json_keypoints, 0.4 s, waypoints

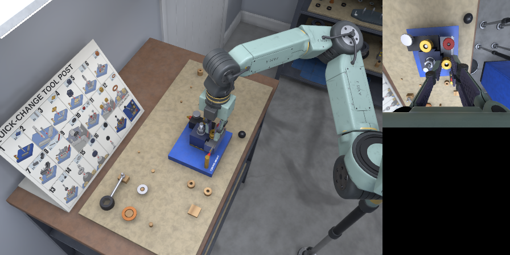R 630 15 127, 0 1 -100, -100 1 0, 21. Base. Camera 421 551 906, 28 -53 -80, -87 -48 1
{"arm": {"points": [630.4, 13.9, 246.6, 651.0, 14.8, 126.6, 609.9, 15.2, 126.6]}, "base": [0.0, 0.0, 0.000]}

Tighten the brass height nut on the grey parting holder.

{"arm": {"points": [629.8, 13.8, 247.2, 656.0, 5.7, 127.0, 602.6, 23.1, 127.4]}, "base": [-0.3, 0.0, 0.000]}
